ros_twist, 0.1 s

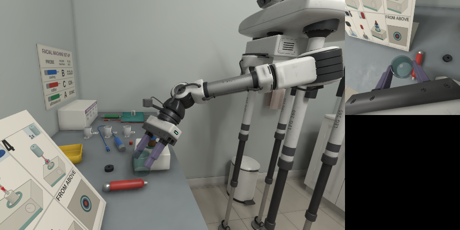R 769 284 120, 57 33 -75, 50 -87 0, 51. Base. Camera 791 715 367, -22 -94 -26, -98 21 5

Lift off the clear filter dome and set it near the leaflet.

twist: {linear: {x: 0.043, y: 0.170, z: -0.137}, angular: {x: 0.03, y: -0.02, z: 0.15}}
gripper: {position: 0.041}
cmd_vel: {linear: {x: 0.000, y: 0.000}, angular: {z: 0.00}}
